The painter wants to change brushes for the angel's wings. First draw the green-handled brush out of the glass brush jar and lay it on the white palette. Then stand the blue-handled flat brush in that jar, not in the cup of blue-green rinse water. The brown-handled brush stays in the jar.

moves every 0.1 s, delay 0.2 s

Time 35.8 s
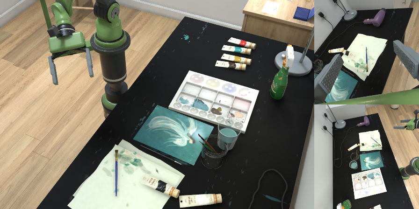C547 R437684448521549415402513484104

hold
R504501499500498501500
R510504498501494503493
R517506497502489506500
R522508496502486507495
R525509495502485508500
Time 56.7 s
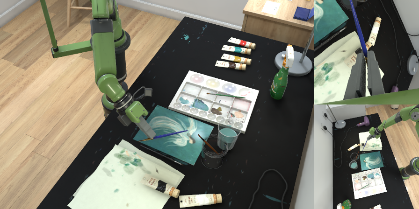C547 R502720415559573466547434441007

R522487500491485506500
R522487500491485505500
R523487500491485505500
R525487500490485505500
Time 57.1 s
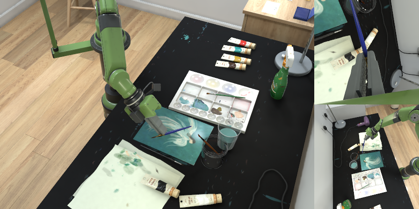C547 R511714415559575470565433463007

R525486500490486505500
R526486500490486505500
R528486500490486506500
R527487500490486506500
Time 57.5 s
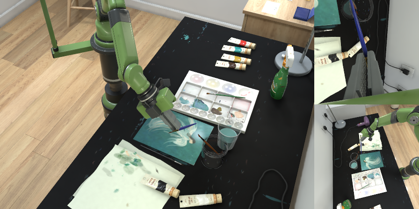C547 R522708415560575472576436488007

R527487500489486505500
R527488501489486505500
R526490502489486506500
R525492502489486506500
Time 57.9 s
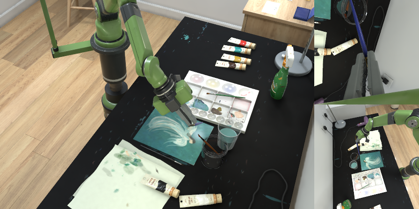C547 R534702415559576473581443515007

R524493502490487506500
R523495503490487507500
R522497503490486507500
R521499503490486507500
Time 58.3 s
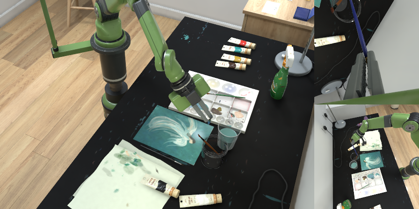C547 R545699416557577473580455541007

R520501504490487508500
R519503506490487508500
R518505506491487508500
R517506505491487509500
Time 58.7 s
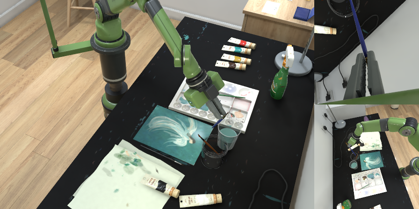C547 R555698417553580473573473562007

R517508506491488510500
R516508506490488509500
R516508506490487509500
R516508506491487510500
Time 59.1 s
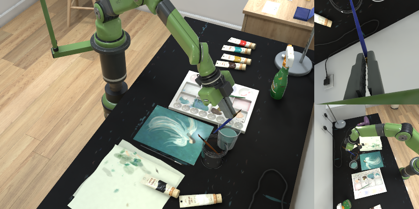C547 R562701420548583471562492578007

R516508507491488510500
R514508508492489509500
R512508508493489508500
R509507507494491506500
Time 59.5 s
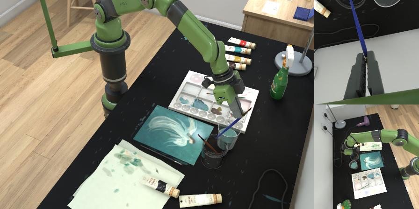C547 R569704422541585468545512588007

R505504505496495504500
R503502503498497502500
R501501501500499501500
R500500500
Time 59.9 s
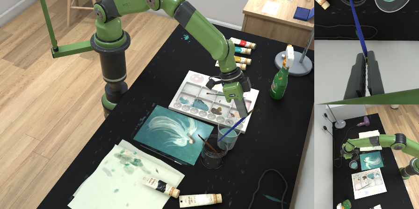C547 R573707425537586465532524592007

hold
R499502500
R496510500
R492519499500500499500
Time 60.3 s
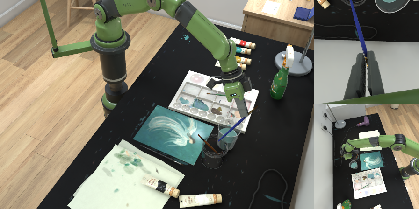C547 R574707426536586465531524592007

R491525499
R491527499
R491530499
R491530498
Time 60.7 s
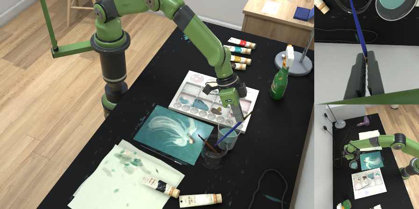C547 R571714425537586465531524592007

R492527498
R492524499
R494518499
R496514499
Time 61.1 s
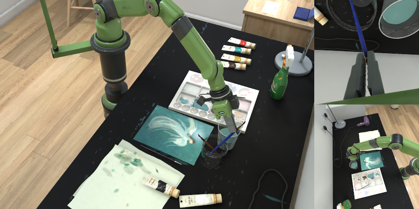C547 R567727425537586465531524592007

R497512499
R497510500
R498506500
hold
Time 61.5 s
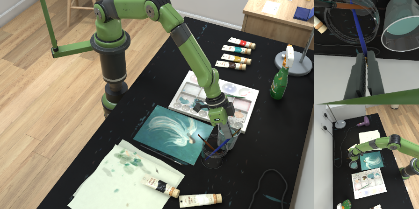C547 R565734424537586465531524592007

hold
hold
R499498501501501500524
R499496501
R499496501500500500500
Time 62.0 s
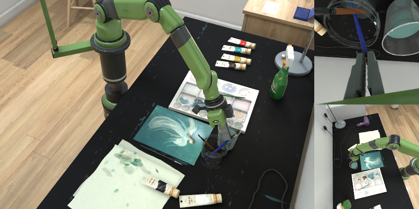C547 R565736424537586465531524592007

R498496502
R495489505
R492480507500500500504
R490472508
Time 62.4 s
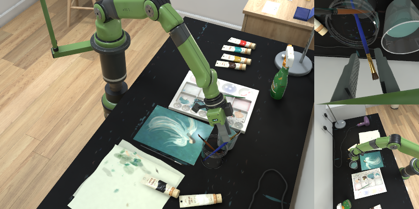C547 R564734425537586466531523592031

R490466509500500500511
R491461509
R492459507500500500508
R494468505
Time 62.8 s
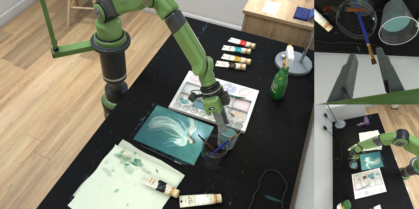C547 R560723428537586465531523592042

R496478503
R498489502
hold
hold
